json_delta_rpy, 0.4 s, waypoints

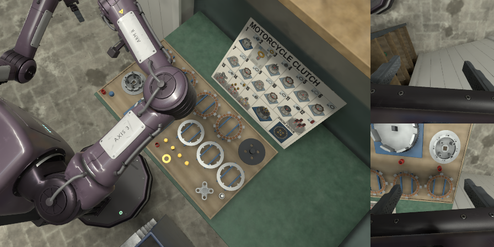R 501 -22 218, 0 -1 -100, -1 100 -1, 110. L 546 372 126, 0 0 -100, 50 87 0, 110. Base. Camera 221 -412 1056, 21 15 -97, 60 -80 1

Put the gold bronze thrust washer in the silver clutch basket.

{"right": {"position": {"x": -81.3, "y": -102.3, "z": -57.3}, "rotation": {"roll": 0.2, "pitch": 0.1, "yaw": 1.4}, "grip": 0.41}, "left": {"position": {"x": -0.8, "y": -1.1, "z": 0.9}, "rotation": {"roll": 0.1, "pitch": -0.1, "yaw": 0.0}}, "base": {"forward": 0.2, "left": -0.1, "turn_left": 0.0}}
